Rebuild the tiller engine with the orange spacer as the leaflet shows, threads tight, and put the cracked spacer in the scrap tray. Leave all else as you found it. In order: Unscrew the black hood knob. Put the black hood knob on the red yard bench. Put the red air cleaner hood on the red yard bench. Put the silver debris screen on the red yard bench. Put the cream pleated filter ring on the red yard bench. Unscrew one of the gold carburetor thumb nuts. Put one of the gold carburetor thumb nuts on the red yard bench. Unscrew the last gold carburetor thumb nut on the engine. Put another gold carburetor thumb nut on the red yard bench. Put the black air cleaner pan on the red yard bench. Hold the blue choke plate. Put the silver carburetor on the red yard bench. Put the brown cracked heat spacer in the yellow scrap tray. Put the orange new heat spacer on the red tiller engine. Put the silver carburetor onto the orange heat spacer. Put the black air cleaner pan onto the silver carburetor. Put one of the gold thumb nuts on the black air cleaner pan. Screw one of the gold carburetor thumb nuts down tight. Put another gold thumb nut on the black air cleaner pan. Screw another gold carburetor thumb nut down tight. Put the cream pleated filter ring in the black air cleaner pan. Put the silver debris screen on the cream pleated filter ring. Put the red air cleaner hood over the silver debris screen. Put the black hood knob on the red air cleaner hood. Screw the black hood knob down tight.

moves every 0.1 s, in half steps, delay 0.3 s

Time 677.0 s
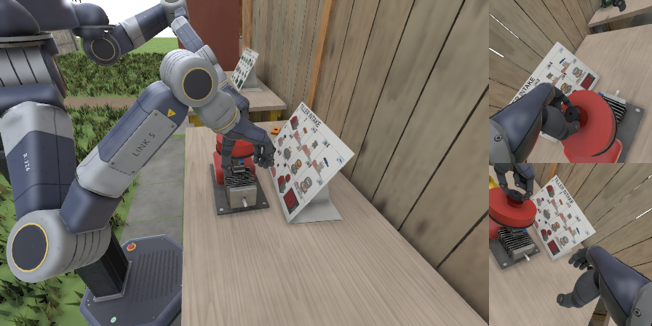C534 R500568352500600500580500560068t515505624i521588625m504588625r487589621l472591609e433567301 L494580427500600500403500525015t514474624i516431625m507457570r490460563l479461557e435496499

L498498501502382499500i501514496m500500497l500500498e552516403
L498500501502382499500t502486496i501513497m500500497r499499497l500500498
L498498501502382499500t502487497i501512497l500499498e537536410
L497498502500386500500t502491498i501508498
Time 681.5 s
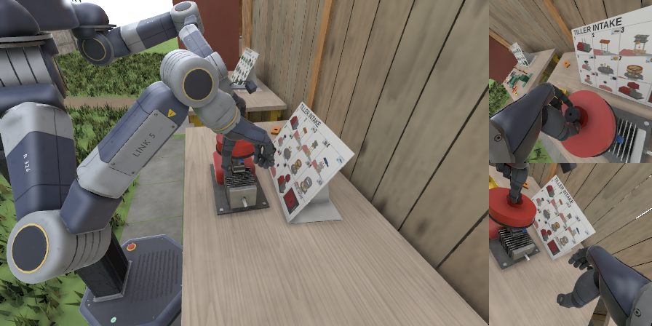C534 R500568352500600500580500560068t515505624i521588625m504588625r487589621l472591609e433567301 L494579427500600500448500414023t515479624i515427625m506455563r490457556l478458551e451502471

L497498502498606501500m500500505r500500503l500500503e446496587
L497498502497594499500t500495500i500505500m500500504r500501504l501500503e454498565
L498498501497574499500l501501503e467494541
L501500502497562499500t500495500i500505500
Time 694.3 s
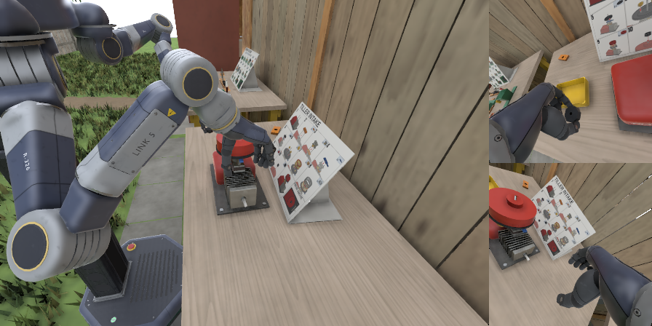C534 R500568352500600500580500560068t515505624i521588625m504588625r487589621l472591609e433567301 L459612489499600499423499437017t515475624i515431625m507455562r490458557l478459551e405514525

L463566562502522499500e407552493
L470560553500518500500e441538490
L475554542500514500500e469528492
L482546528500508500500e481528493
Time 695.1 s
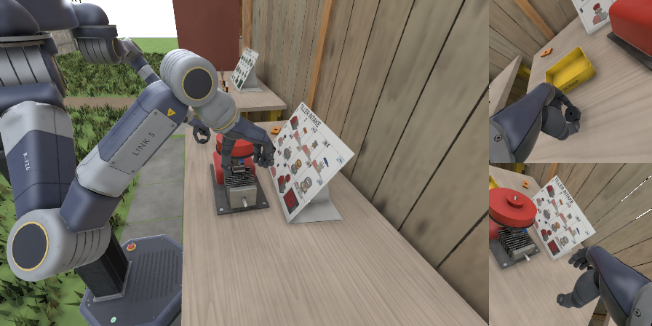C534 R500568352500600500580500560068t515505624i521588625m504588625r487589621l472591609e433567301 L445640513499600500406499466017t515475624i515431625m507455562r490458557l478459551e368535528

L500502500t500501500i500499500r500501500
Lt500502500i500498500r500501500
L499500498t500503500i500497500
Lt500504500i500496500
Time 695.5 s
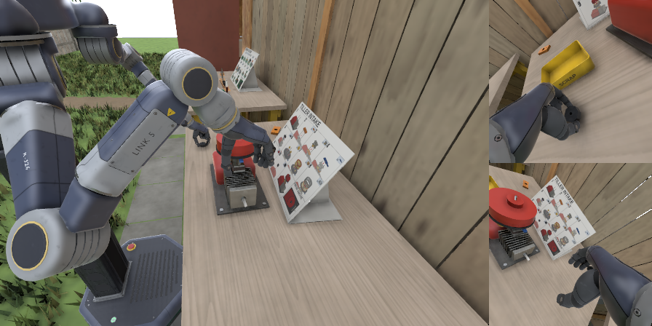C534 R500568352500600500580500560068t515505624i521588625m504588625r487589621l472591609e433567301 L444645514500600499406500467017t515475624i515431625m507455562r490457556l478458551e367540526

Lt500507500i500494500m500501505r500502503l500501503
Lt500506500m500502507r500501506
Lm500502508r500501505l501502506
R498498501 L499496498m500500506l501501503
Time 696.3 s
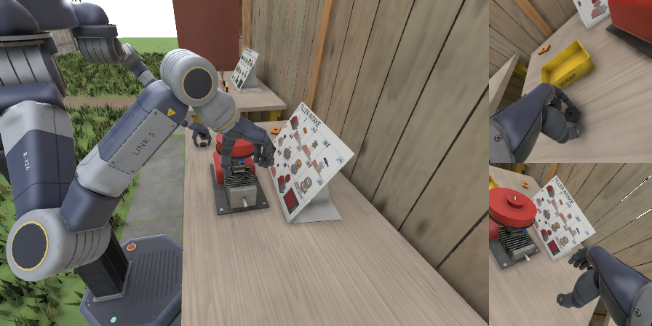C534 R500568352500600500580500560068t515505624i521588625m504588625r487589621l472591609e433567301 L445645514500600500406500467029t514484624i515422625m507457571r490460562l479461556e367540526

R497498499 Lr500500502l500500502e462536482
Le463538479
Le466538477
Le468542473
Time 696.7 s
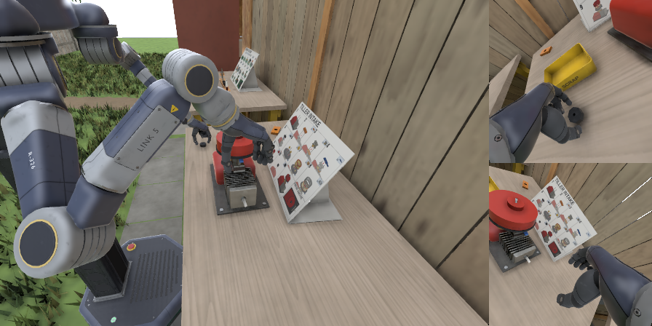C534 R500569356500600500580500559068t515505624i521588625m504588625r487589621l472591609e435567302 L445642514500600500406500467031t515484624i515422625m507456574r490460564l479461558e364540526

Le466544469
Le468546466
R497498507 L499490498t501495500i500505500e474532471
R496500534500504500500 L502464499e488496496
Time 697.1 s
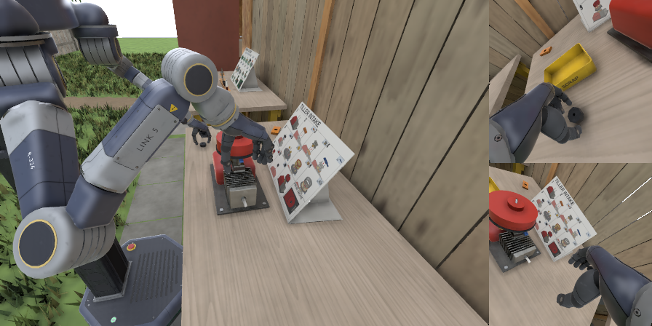C534 R500568356500600500580500559068t515505624i521588625m504588625r487589621l472591609e435567302 L445642514500600499406500467031t515484624i515422625m507456574r490460566l478461560e355548520

R492502562500508500500 L505438497502502499500e500462519
R490500585499514498500 L514420489501508502500t500497500i500503500
R489500597499518498500 L524410485500514500500t500501500i500499500
R489500605502520499500e561484546 L530404481500520500500t500495500i500505500
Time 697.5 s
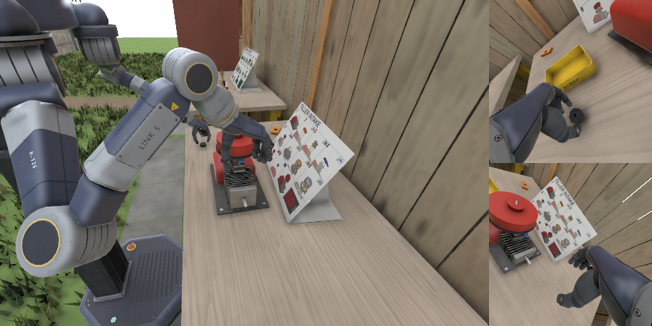C534 R500569359500600500581500559068t515505624i521588625m504588625r487589621l472591609e436567303 L445639514500600500406500467025t515481624i515426625m507456574r490460566l478461560e350553516

R489502605502520499500 L533402477500524500500t500501500i500499500
R489502605500520500500 L533402474500528500500t500494499i500505499
R489502605500522500500 L533404474500530500500t500501500i500499500e551380517
R488502603502522499500 L533404477498530501500e556374502
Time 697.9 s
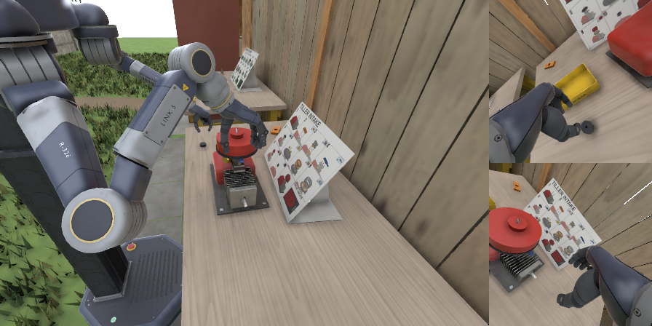C534 R498569380500600500588500548068t515505624i521588625m504588625r487589621l472591609e448565312 L450620511500600500403500476022t515479624i515428625m507456574r490460566l478461560e354536524

R487500601502520499500 L533404477498528501500e545390492
R488502596500518500500 L534404478499526498500e518442491
R489506586500514500500 L530410476499522498500e502488496
R492510572502510499500 L525422479500518500500e498518504
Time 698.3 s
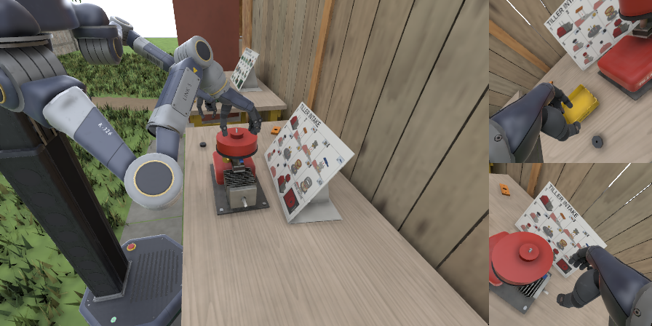C534 R496570403500600500594500533068t515505624i521588625m504588625r487589621l472591609e462561329 L457599506500600500400500498020t515477624i515429625m507456574r490460566l478461560e366510527

R492516555502506499500 L521434481498516501500
R494528532 L516448485498510501500
R499540513 L513458487500506500500
R498544501e489518490 L510470489500504500500
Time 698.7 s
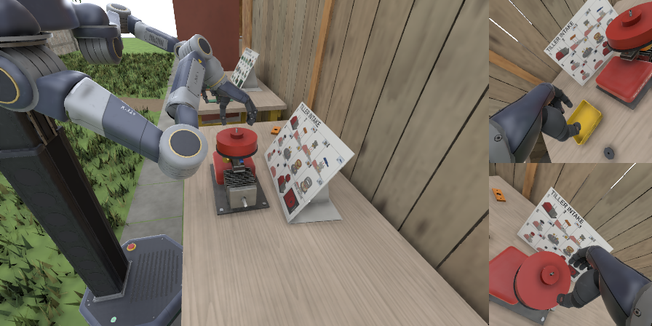C534 R494571423500600500598500522068t515505624i521588625m504588625r487589621l472591609e468557347 L464579502500600501401500516021t515478624i515428625m507456574r490460566l478461560e367503526

R498540497e491514489 L506480494e505514504
R496530498 L502490496500502500500e500524507
R499518498t500505500i500494500m500494500r500494500l500493501 L499496498e500518504
R499510498t500512500i500488500m500488500r500488500l500487500 L499498498e499506503
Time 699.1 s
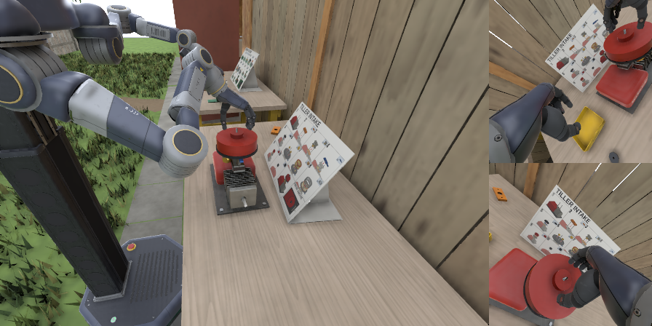C534 R494579428500600500598500521068t515505624i521588625m504588625r487589621l472591609e466560350 L468570499500600500402500522021t515478624i515428625m507456574r490460566l478461560e369503526

Ri500488500m500488500r500488500l500488500 Le504506502
Rt500510500i500488500m500488500r500488500l500490499
Rt500509500i500495500m500495500r500495500l500495500
Rt500499500i500499500m500501500r500495500l500496500
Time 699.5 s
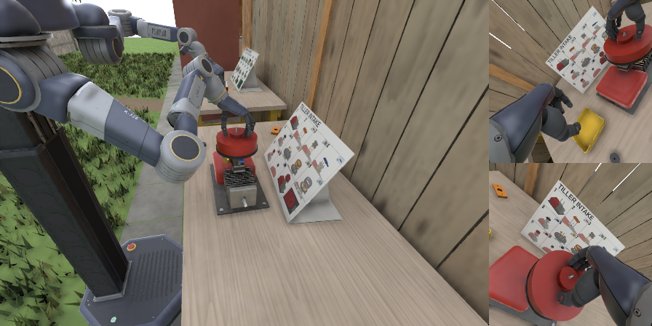C534 R494584428500600500598500521056t515511625i521582625m504582625r487583621l472582610e465562349 L468569499500600500403500523021t515478624i515428625m507456574r490460566l478461560e369506527

Rt501511498i500495499m500498499
Rt502521495i500489497m500494498
Rt502527493i499485497m500492498
R500500496t501524494i499486497 L500498496
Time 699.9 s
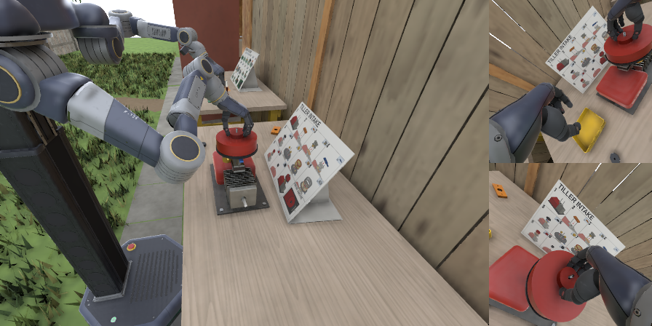C534 R494584428500600500598500521042t515517625i521575626m504575626r487572621l472573609e465562349 L468569499500600500403500523021t515478624i515428625m507456574r490460566l478461560e369507527

Rt501518496i499487498m501491498r500497500l500497500 L498498494
R498498494
Rt501518496
Rt500519496
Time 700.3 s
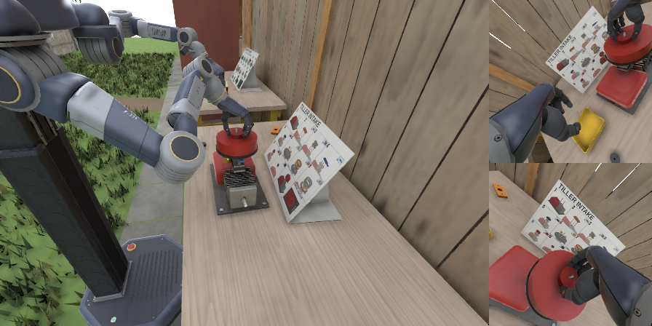C534 R494584428500600500598500521038t515521624i521574625m504574625r487570621l472572609e465562348 L468569499500600500403500523021t515478624i515428625m507456574r490460566l478461560e369507527

Rt500523494i499484496m500491498
R498490497t501526493i499483496m500490498
R500476496t501527493i499482496
R500454496
R498436497m501490497
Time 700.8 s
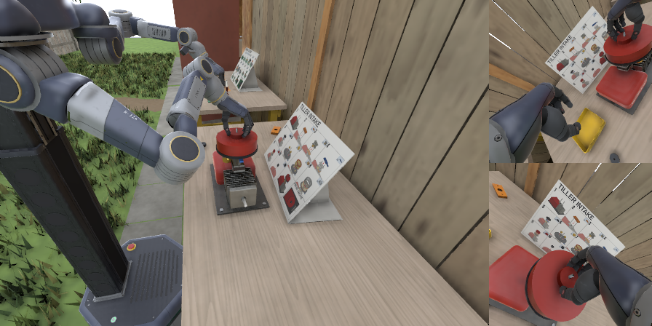C534 R494584428500600500598500521038t516520624i521574626m504574625r488567621l472569609e465562348 L468569499500600500403500523021t515478624i515428625m507456574r490460566l478461560e369506527

R498426497
R498426497
R503436493e519460511
R507448486e514466500
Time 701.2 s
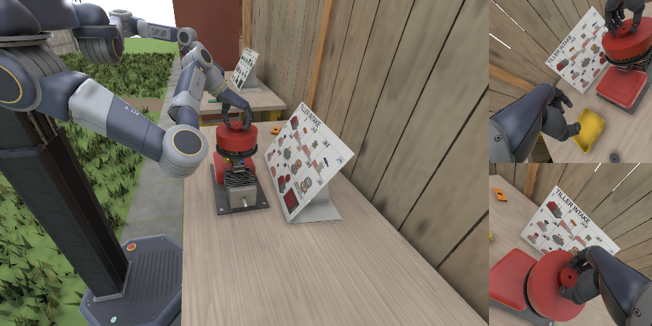C534 R494576428500600500598500521038t516520624i521573626m504574626r488567621l472569609e467558350 L468569499500600500403500523021t515478624i515428625m507456574r490460566l478461560e369506527

R520464468e508480483
R536478448t502525493i499484496e502492463
R550492430e495504444
R560504419e487512432
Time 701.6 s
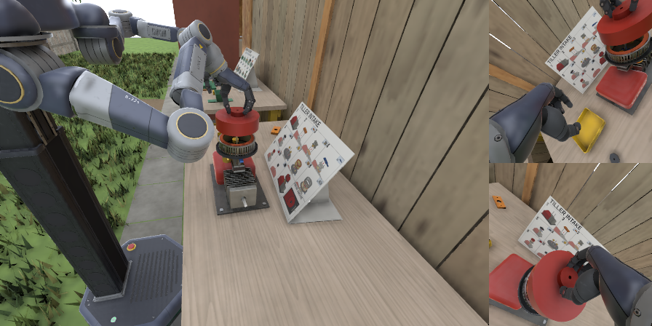C534 R495562426500600500598500521038t515520624i521573626m504574626r488567621l472569609e471550352 L468569499500600500403500523021t515478624i515428625m507456574r490460566l478461560e369506527

R562520415e480520432
R562530415t502526493i499483496e474526434
R558540417e469528441
R556546421e466530448
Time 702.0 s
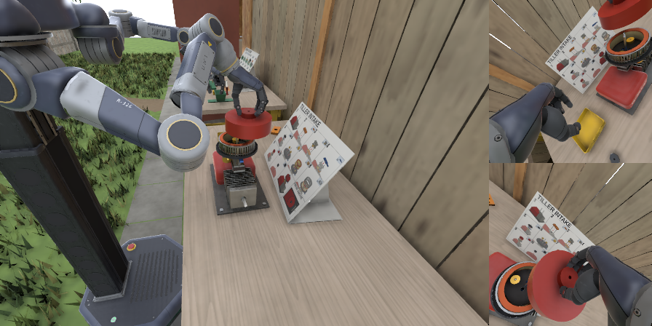C534 R505560412500600500598500521038t515520624i521573626m504574626r488567621l472569609e470551341 L468569498500600500403500523021t515478624i515428625m507456574r490460566l478461560e369506527

R556552421e466528455
R556552421e468524461
R556552421e471520469
R556550424e474516474
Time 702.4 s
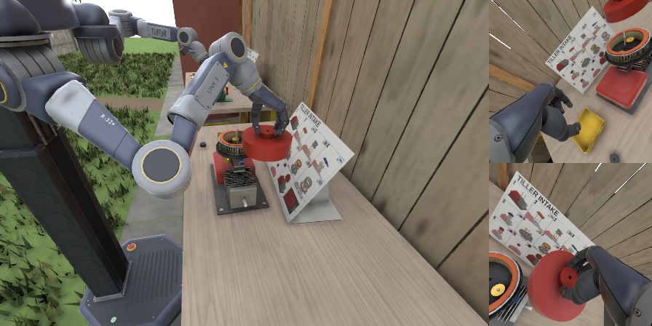C534 R519569395500600500598500521038t515520624i521573626m504574626r488567621l472569609e463557328 L468569498500600500403500523021t515478624i515428625m507456574r490460566l478461560e369506527

R556552424e480512480
R556554424e485510484
R552560429e486510490
R546568435e489510498
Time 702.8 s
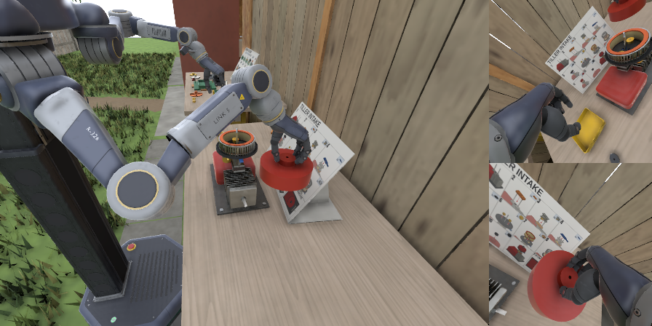C534 R532581377500600500598500521038t515520624i521573626m504574626r488567621l472569609e456562320 L468568498500600500403500523021t515478624i515428625m507456574r490460566l478461560e369506527

R541578442t501524494i500487497e491514504
R534588452t501523494e494516509
R528592463t501522494e496516512
R524594468i499488497e500512519
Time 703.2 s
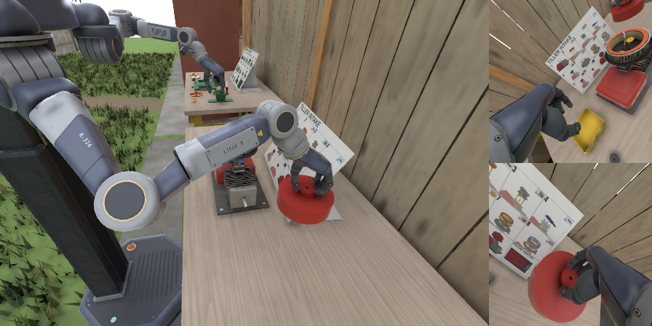C534 R544595362499600500598500522037t515521624i521571625m504574626r487567621l472569609e453564317 L468568498500600500403500523021t515478624i515428625m507456574r490460566l478461560e369506527

R519588474e504510521
R515576479499502498500
R510562486
R506550491
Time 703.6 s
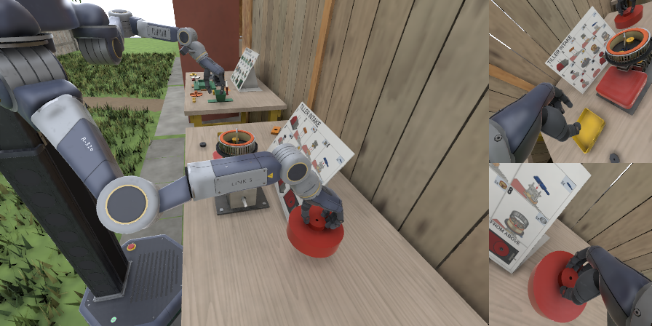C534 R551615352499600500598501521037t515521624i522571625m504574626r487567621l472569609e452567320 L468568498500600500403500523021t515478624i515428625m507456574r490460566l478461560e369506527

R502536496
R499524498t502521495m500491497
R499512498t501509498i499495499m500496499
R498504501t500499500i500501500m500501500
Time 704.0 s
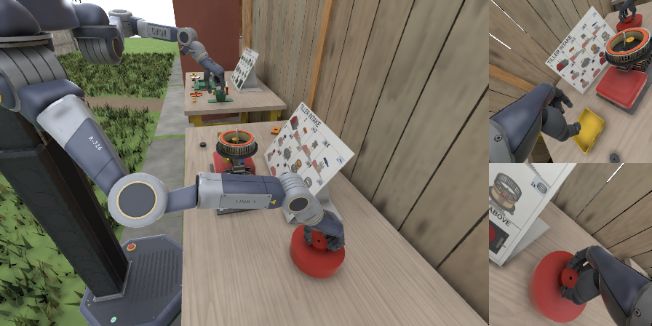C534 R554630348500600500598500521037t515521624i522571625m504574626r487567621l472569609e453569324 L468569498500600500403500523021t515478624i515428625m507456574r490460566l478461560e369507527

Rt500499500i500502500m500502500r500502500l500502500
Rt500498500i500503500m500503500r500504500l500504500
Rt500497500i500504500m500504500r500505500l500505500
Rt500491500i500509500m500508500r500514500l500514500
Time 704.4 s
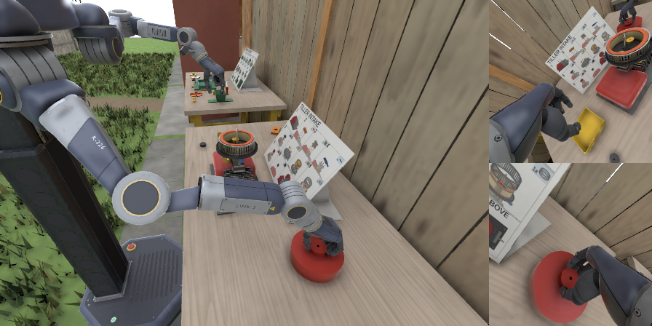C534 R554634348500600500598500521039t515519624i522572625m504574626r487567621l472569609e454569326 L468568498500600500403500523021t515478624i515428625m507456574r490460566l478461560e369506527

Rt500487500i500513500m500512500r500516500l501516500
Rt500490500m500509500r500514500
Rt500495500
Ri499502500l500501500
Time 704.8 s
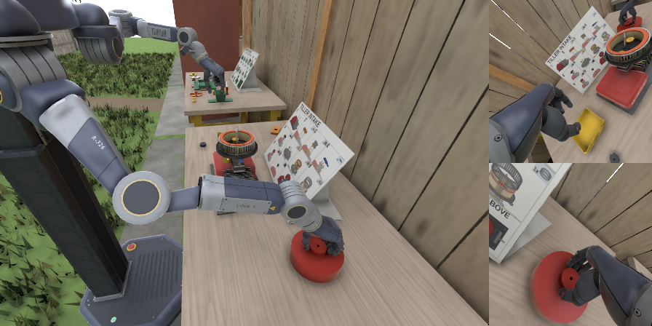C534 R554634348500600500598500521049t515515624i522578626m504580626r487575622l472577609e454569326 L468569498500600500403500523021t515478624i515428625m507456574r490460566l478461560e369507527

Rl500501500
Rl500502500
hold
hold
R497484499t500494500i500506500m500506500r500507500l499507497
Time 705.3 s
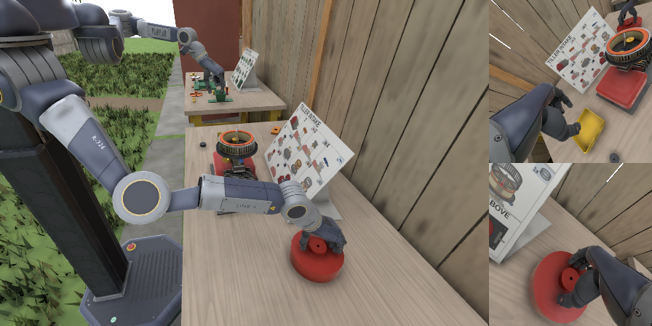C534 R554634348500600500598500521069t515505624i521588626m504589626r487589622l473590609e454569326 L468569498500600500403500523021t515478624i515428625m507456574r490460566l478461560e369507527

R497468499t500486500i500515500m500515500r500515500l499513494
R497452499t500480496i500521496m500521497r500519497l499520489
R496436500t501479493i500523490m500524491r500522492l499521487
R497416502t501478488i500521486m500520488r500525486l497523482e504478476
R495402503t499480486i500518486m500517487e510472475
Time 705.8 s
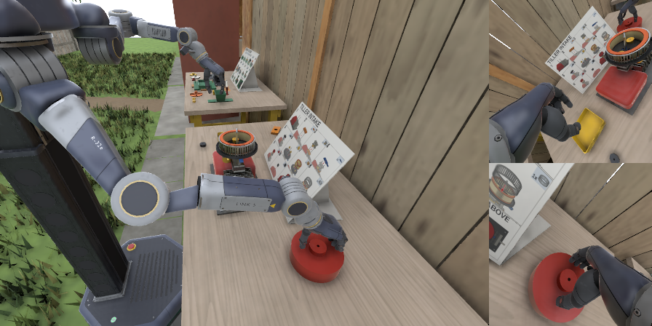C534 R554631348500600500598500521083t515498625i521596626m504596626r487597622l473594608e453569325 L468569498500600500403500523021t515478624i515428625m507456574r490460566l478461560e369507527

R493396507t498488490i500512490m500512490r500510492e510472479
R489398509t500494494r500505495l499505494e512470482
R486404516t501498497
R481416522
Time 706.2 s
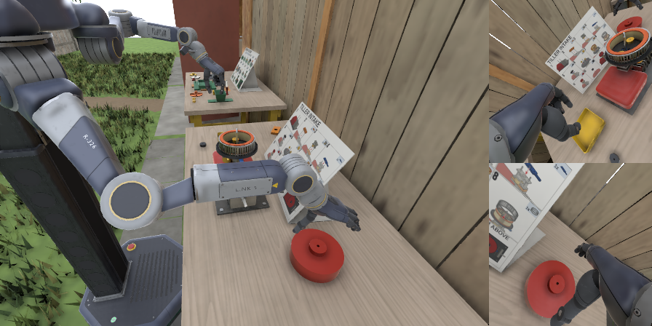C534 R554614349501600500598500521096t515469613i521624612m504623613r487626609l470620590e453565319 L468569498500600500403500523021t515478624i515428625m507456574r490460566l478461560e369506527

R475434531
R467448541
R456456557
R443460570e504500507
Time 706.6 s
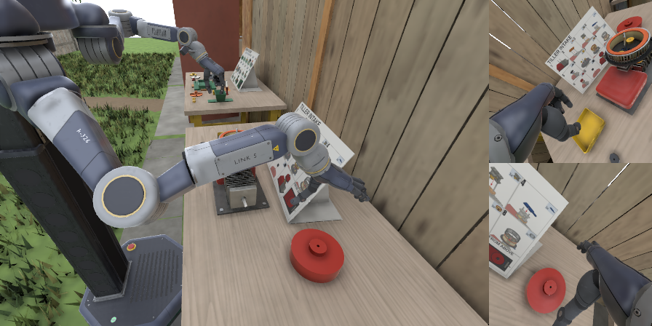C534 R551593352501600500598500521096t515464606i521630607m504630608r487631604l470624584e455560316 L468569498500600500403500523021t515478624i515428625m507456574r490460566l478461560e369506527

R437466579e506500510
R437470579e511500517
R436472582e515498524
R436472582e518496529
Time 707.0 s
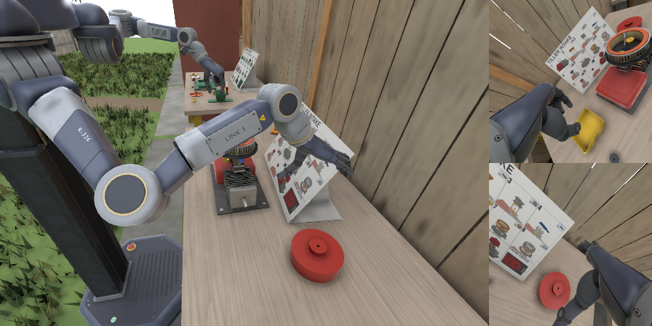C534 R542583365501600500598500521096t515464606i521630607m504630608r487631604l470624584e456560316 L468569498500600500403500523021t515478624i515428625m507456574r490460566l478461560e369506527

R435470580e522494534
R435472580e525490539
R436474582e526488545
R434478583e527488549
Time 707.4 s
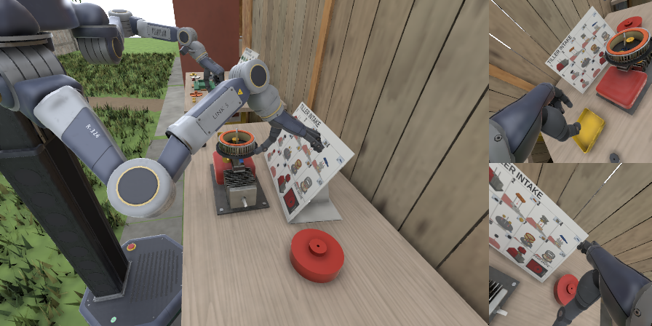C534 R528576383501600500598499520096t515464606i521630607m504630608r487631604l470624584e459559321 L468568498500600500403500523021t515478624i515428625m507456574r490460566l478461560e369506527

R434484583e525490558
R433490581e522492560
R437496576e517492560
R443500570e513494561
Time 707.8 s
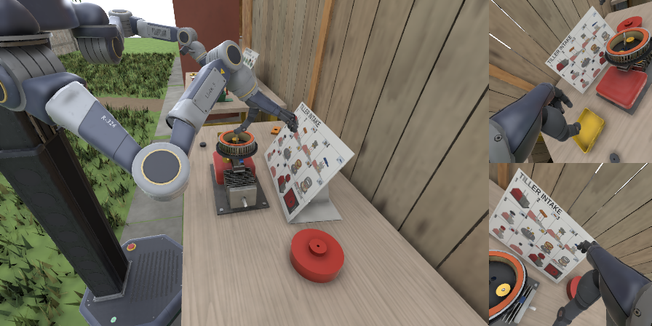C534 R514571401500600500598500520096t515464606i521630607m504630608r487631604l470624584e464557330 L468569498500600500403500523021t515478624i515428625m507456574r490460566l478461560e369506527

R449506561e507498552
R459514550e502502544
R473524532e497508525
R484536515
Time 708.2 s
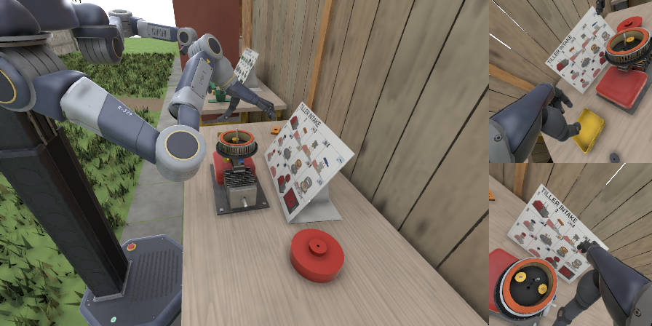C534 R500570419500600500598500520096t515464606i521630607m504630608r487631604l470624584e468556344 L468569499500600500403500523021t515478624i515428625m507456574r490460566l478461560e369506527

R492550505
R496560500
R499556498
R500546496
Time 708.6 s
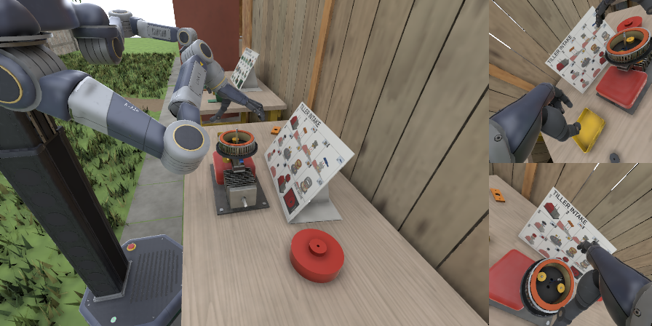C534 R494575427500600500598500520096t515464606i521630607m504630608r487631604l470624584e468557350 L468569499500600500403500523021t515478624i515428625m507456574r490460566l478461560e369507527

R498532497
R498520497t500504504i500496504m500496504r500496504l501496505
R499510498t500511509i500488510m500488510r500488510l502489511
R499506498t500511509i500488510m500488510r500488510l502489511
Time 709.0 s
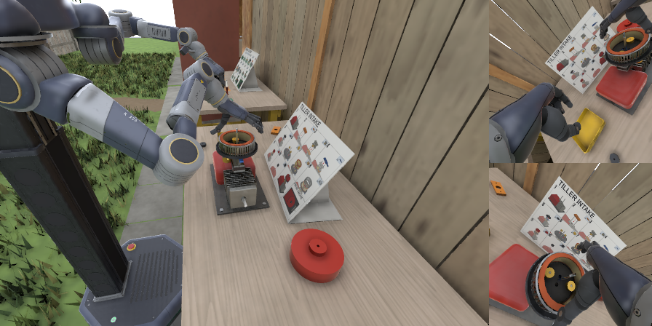C534 R494587427500600500598500521096t515464606i521630607m504630608r487631604l470624584e464564348 L468569498500600500403500523021t515478624i515428625m507456574r490460566l478461560e369506527

Rt500509507i500487509m500488509r500488509l501490508
Rt500506504i500499500m500495503r500495504l500496504
Rt500502502i500497501m500500499r500496502l500499501
Rt500507502i500493503m500498499
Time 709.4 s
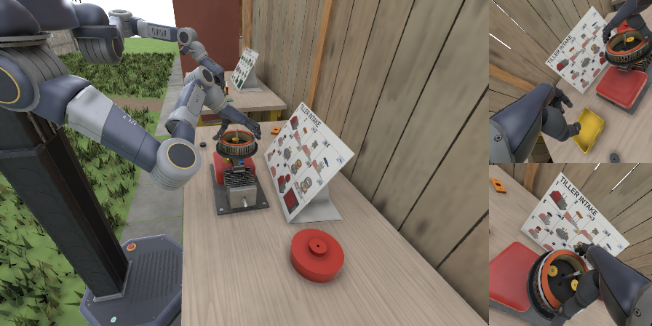C534 R494591427500600500598500521096t515473614i521621615m504621617r487621613l471615594e462566347 L468569499500600500403500523021t515478624i515428625m507456574r490460566l478461560e369507527

Rt500516506i500486506m500494501
Rt500518507m500493502
Rt499518507i499479508m501487505r500496502l500497502
R500500496t499522507l500495503
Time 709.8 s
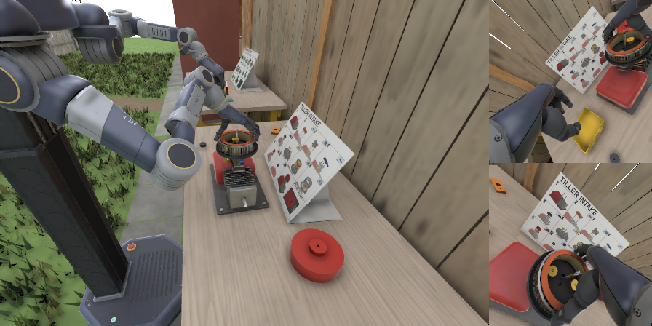C534 R494591427500600500598500521096t515474616i521619616m504619618r487614617l472611597e462566347 L468569499500600500403500523021t515478624i515428625m507456574r490460566l478461560e369507527

Rr501496501l500496503
Rt499523507i499481507r501496501
hold
hold
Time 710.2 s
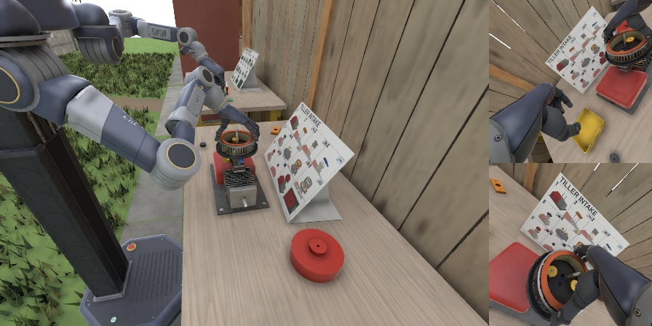C534 R494590427500600500598500521096t516475617i521618617m504617620r487613618l472607600e462566347 L468569499500600500403500523021t515478624i515428625m507456574r490460566l478461560e369507527

Rt498512505i499490504m500494502r500498501
Rt499500500i500499500m500499500r499500500
Rt500499499i500501499m500501499r500501499l500502499
R498502497t500498498i500503498m500503498r500503498l500504497
Rt502496497i500503497m500503497r501504497l500504497
Rt497493495i500507494m500507494r500509493l500510492
Rt498491491i500508492m500509491r500513490l497517484
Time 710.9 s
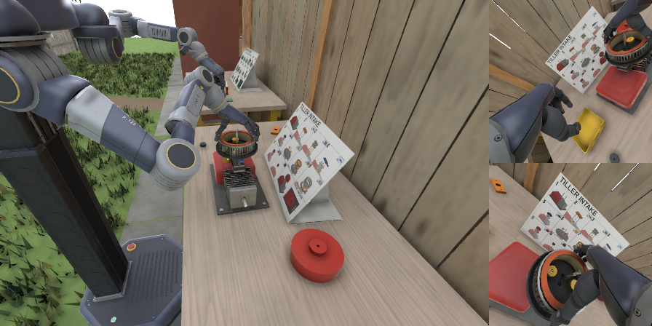C534 R494591427500600500598500521096t517475617i522620616m504619619r487614617l472606601e462566347 L468569499500600500403500523021t515478624i515428625m507456574r490460566l478461560e369507527

Rt498494494i499506495m500507494
Rt500498497m500503497
hold
R499500498i500499500r500501499
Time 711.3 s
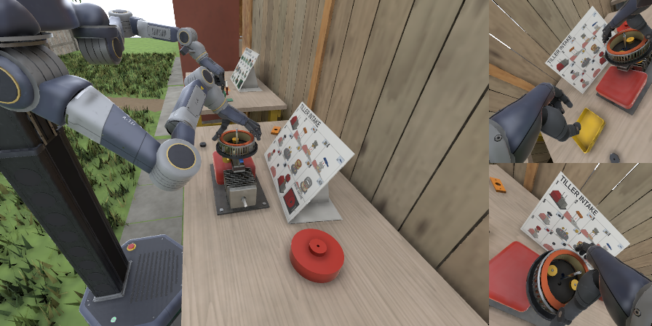C534 R494591427500600500598500521096t515466610i522627610m504626612r487624610l471617592e462566347 L468569499500600500403500523021t515478624i515428625m507456574r490460566l478461560e369507527

R499504498
Rt500508506i500490508m500491507r500492507l503493508e502496496
R498502497t500513510i500489510m500488510r500488510l503490511
Ri500488509m500488509r500488509l502489511
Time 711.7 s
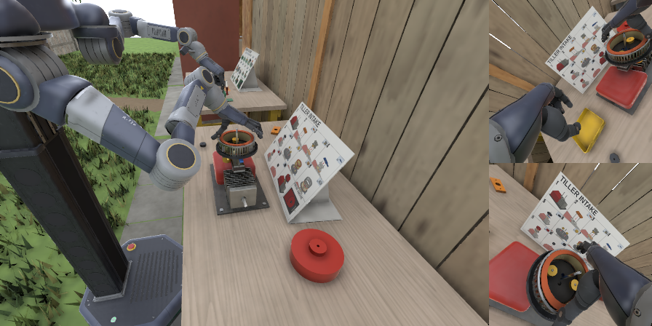C534 R494591427500600500598500521096t515464607i521629608m504629609r487629606l469625584e462566347 L468569499500600500403500523021t515478624i515428625m507456574r490460566l478461560e369507527

Rt500505505i500495503m500492505r500492505l500495504
Rt500502501i500495502m500500498l500497502
Rt500501498
Rt500504501i500493503m500499500r500497502l500498501
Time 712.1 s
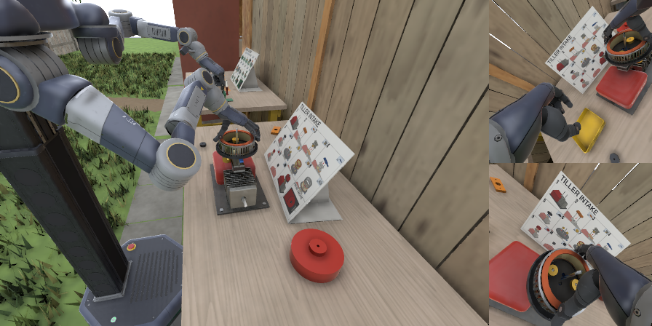C534 R494591427500600500598500521096t515472614i521621616m504619618r487619615l472615594e462565347 L468569499500600500403500523021t515478624i515428625m507456574r490460566l478461560e369506527

Rt500507503m500497502
Rt502506503i500491504m500496502r500497502
Rt501505503i499490505m500495502r500498501
Rt499504502i499488506m500494502r500497501
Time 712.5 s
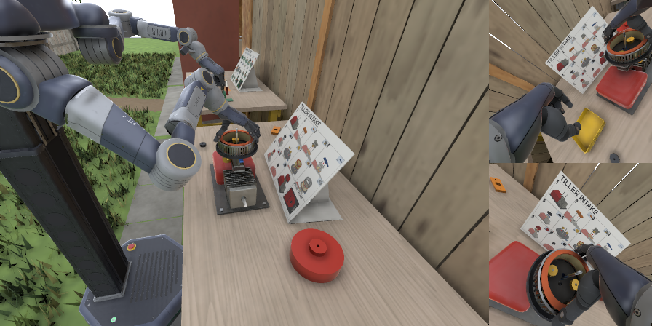C534 R494592427500600500598500521096t514473614i521619616m504619617r487614617l473608600e462565347 L468569499500600500403500523021t515478624i515428625m507456574r490460566l478461560e369506527

Rt497505502i499487506m500493502r501496501
hold
Rt497507502i500485506m501493502
hold
